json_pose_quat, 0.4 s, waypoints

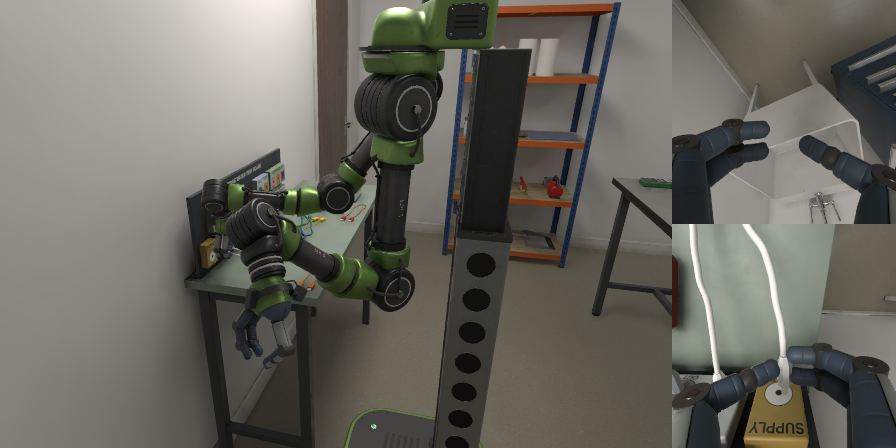R 626 -49 938, 6 0 -100, -12 99 -1, 6, tips 0 -12 128, 12 11 130, -12 12 130. L 253 521 1052, 9 28 -96, -85 52 7, 27, tips 0 22 129, 12 -21 131, -12 -21 130. Base. Camera -25 1064 1544, 24 -90 -37, -97 -26 0
{"right": {"position": [0.626, -0.049, 0.938], "rotation": [0.030, -0.061, 0.998, -0.003], "gripper": 0.006, "thumb": [0.000, -0.012, 0.128], "index": [0.012, 0.011, 0.130], "middle": [-0.012, 0.012, 0.130]}, "left": {"position": [0.253, 0.521, 1.052], "rotation": [0.109, -0.480, 0.864, 0.101], "gripper": 0.027, "thumb": [0.000, 0.022, 0.129], "index": [0.012, -0.021, 0.131], "middle": [-0.012, -0.021, 0.130]}, "base": [0.000, 0.000, 0.000]}

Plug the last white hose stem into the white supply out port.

{"right": {"position": [0.645, -0.051, 0.917], "rotation": [0.033, -0.043, 0.999, -0.003], "gripper": 0.000, "thumb": [0.000, 0.000, 0.121], "index": [0.012, 0.002, 0.125], "middle": [-0.012, 0.001, 0.125]}, "left": {"thumb": [0.000, 0.023, 0.130], "index": [0.012, -0.022, 0.131], "middle": [-0.012, -0.022, 0.131]}}
